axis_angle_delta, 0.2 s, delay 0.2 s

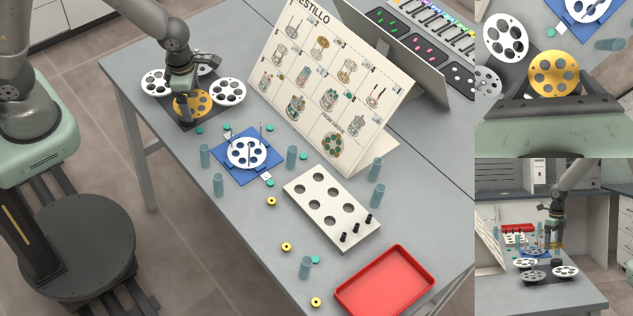R 395 -241 949, 9 -9 -99, -68 -73 0, 101. Base. Camera -68 -1073 2004, 35 47 -81, 81 -59 0

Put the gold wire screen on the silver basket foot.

position: 2.8 -8.5 3.9; rotation: 0.00 0.03 -1.00 8.8; gripper: 9.6
